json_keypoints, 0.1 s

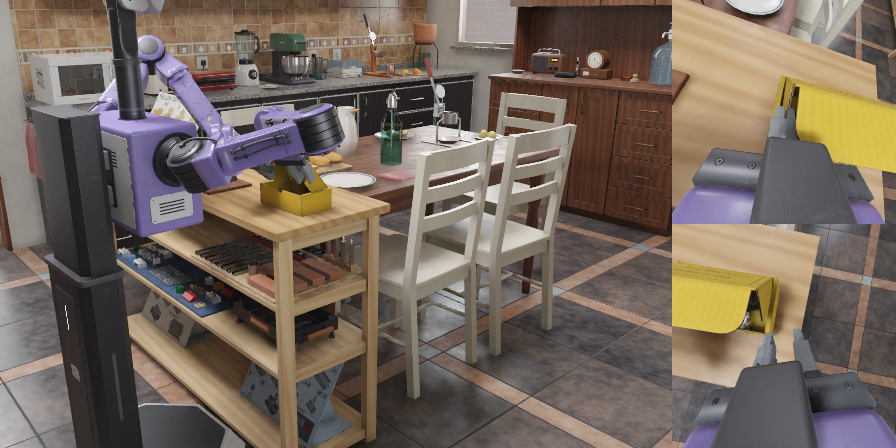R 473 -134 127, 58 10 -81, 32 -94 11, 27. L 510 81 91, 77 2 -64, 6 -100 4, 2. Base. Camera -640 -1480 571, 64 70 -32, 74 -68 -1
{"right": {"points": [403.8, -145.4, 224.2, 465.7, -111.4, 124.4, 480.6, -155.8, 129.6]}, "left": {"points": [418.2, 78.7, 168.5, 510.7, 70.0, 91.8, 509.4, 92.1, 90.9]}, "base": [0.0, 0.0, 0.000]}

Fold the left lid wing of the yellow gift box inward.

{"right": {"points": [448.2, -150.3, 270.7, 472.6, -113.6, 156.0, 506.4, -154.0, 162.5]}, "left": {"points": [419.0, 79.9, 167.9, 511.4, 70.4, 91.0, 510.0, 93.4, 90.0]}, "base": [-0.1, 0.0, 0.000]}
